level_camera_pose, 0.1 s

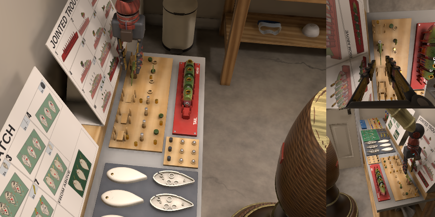R -86 753 840, 0 100 0, 100 0 -10, 32. Base. Camera 852, 2 76 65, 100 -2 0
R478688460500600500600500490032 B500500500

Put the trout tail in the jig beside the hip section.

R478688460500600500600500490021
